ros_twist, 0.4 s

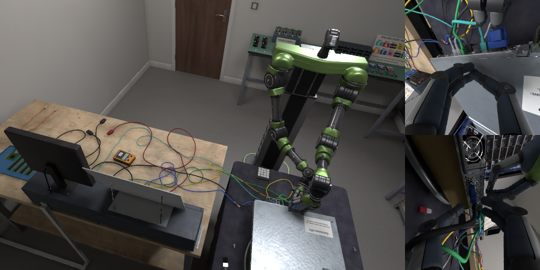R 708 17 900, 91 -40 10, -12 -2 99, 30, tips 0 -24 145, 12 23 146, -12 23 147. L 782 -15 960, 7 -54 -84, 37 80 -48, 0, tips 0 3 141, 12 -5 146, -12 -4 147. Base. Camera 1522 -438 2107, -70 -11 -70, -24 97 8

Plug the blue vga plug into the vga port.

right_twist: {linear: {x: -0.023, y: 0.009, z: -0.007}, angular: {x: 0.00, y: 0.00, z: 0.00}}
right_gripper: {position: 0.031}
right_thumb: {thumb_x: 0.000, thumb_y: 0.000, thumb_z: 0.000}
right_index: {index_x: 0.000, index_y: 0.000, index_z: 0.000}
right_middle: {middle_x: 0.000, middle_y: 0.000, middle_z: 0.000}
left_twist: {linear: {x: 0.000, y: 0.000, z: 0.000}, angular: {x: 0.00, y: 0.00, z: 0.00}}
left_gripper: {position: 0.000}
left_thumb: {thumb_x: 0.000, thumb_y: -0.008, thumb_z: -0.005}
left_index: {index_x: 0.000, index_y: 0.008, index_z: -0.004}
left_middle: {middle_x: 0.000, middle_y: 0.006, middle_z: -0.004}
cmd_vel: {linear: {x: 0.000, y: 0.000}, angular: {z: 0.000}}
